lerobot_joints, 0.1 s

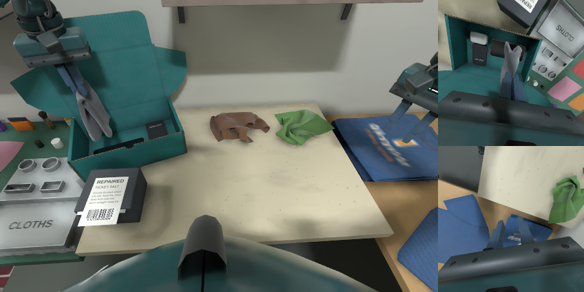R joints 114 77 -107 107 -83 94 -94, 404 -393 194, 1 1 -100, 83 55 1, 28. L joints 104 44 -97 75 -81 95 -130, 547 293 223, 0 0 -100, -32 95 0, 3. Torso joints 433. Base. Head -3 48. Camera 108 -4 499, 67 -4 -74, -5 -100 0
{"right_j1.pos": 113.8, "right_j2.pos": 76.9, "right_j3.pos": -107.3, "right_j4.pos": 107.4, "right_j5.pos": -83.0, "right_j6.pos": 93.6, "right_j7.pos": -93.7, "right_grip.pos": 26, "left_j1.pos": 103.7, "left_j2.pos": 43.8, "left_j3.pos": -96.9, "left_j4.pos": 75.0, "left_j5.pos": -81.2, "left_j6.pos": 95.1, "left_j7.pos": -130.5, "left_grip.pos": 3, "t1.pos": 432.9, "forward.pos": 0.0, "left.pos": 0.0, "turn_left.pos": 0.0, "pan.pos": -3.1, "tilt.pos": 48.0}

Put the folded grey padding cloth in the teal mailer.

{"right_j1.pos": 113.8, "right_j2.pos": 76.8, "right_j3.pos": -107.3, "right_j4.pos": 107.4, "right_j5.pos": -83.1, "right_j6.pos": 93.6, "right_j7.pos": -93.7, "right_grip.pos": 26, "left_j1.pos": 102.6, "left_j2.pos": 46.8, "left_j3.pos": -97.3, "left_j4.pos": 75.6, "left_j5.pos": -82.3, "left_j6.pos": 94.1, "left_j7.pos": -132.7, "left_grip.pos": 1, "t1.pos": 432.9, "forward.pos": 0.0, "left.pos": 0.0, "turn_left.pos": 0.0, "pan.pos": -3.1, "tilt.pos": 48.0}
